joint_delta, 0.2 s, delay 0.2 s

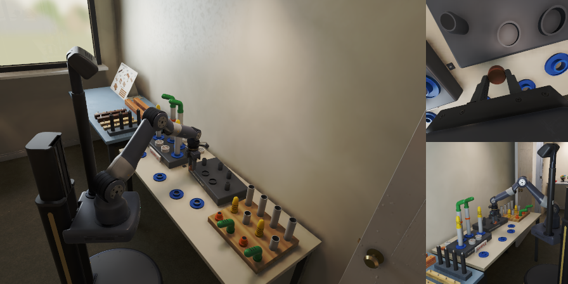R joints -46 53 64 0 63 19, 449 401 115, 0 -1 -100, 45 -89 0, 38. Torso joints 446. Base. Camera 362 -995 1085, 13 86 -49, 99 -10 8

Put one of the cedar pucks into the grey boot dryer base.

R554565367498567457491
